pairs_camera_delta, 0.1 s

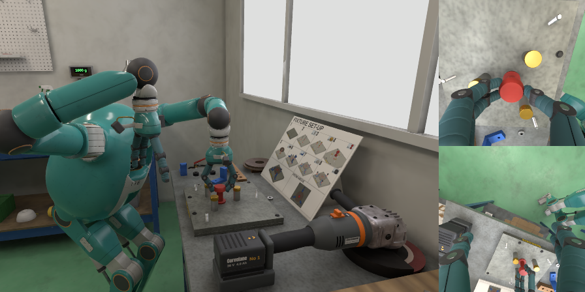R -175 57 702, 2 97 26, -64 -19 74, 126, tips 0 -75 146, 12 74 147, -12 74 147. L 1 138 926, 1 96 27, -98 7 -21, 33, tips 0 26 145, 12 -23 146, -12 -24 146. Base. Camera 455, -1 -97 -26

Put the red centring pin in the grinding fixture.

R: position x=+0 y=+0 z=+0 | L: position x=+0 y=+3 z=+1 rotation rx=+0.1 ry=+0.0 rz=+0.1 grip=-14 thumb thumb_x=+0 thumb_y=-17 thumb_z=-5 index index_x=+0 index_y=+13 index_z=-3 middle middle_x=+0 middle_y=+14 middle_z=-4 | base forward=+0 left=+0 turn_left=+0.0
